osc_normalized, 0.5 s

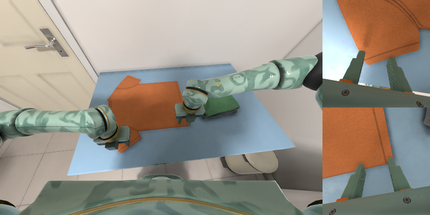R 396 -114 38, 1 0 -100, 8 -100 0, 40. L 288 169 38, -1 0 -100, 9 -100 0, 40. Base. Head 0 56. Camera 159 0 507, 56 0 -83, 0 -100 0

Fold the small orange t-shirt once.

[-0.004, -0.001, -0.117, 0.000, 0.000, 0.000, 0.27, -0.005, 0.000, -0.118, 0.000, 0.000, 0.000, 0.27, 0.000, 0.000, 0.000, 0.000, 0.000]
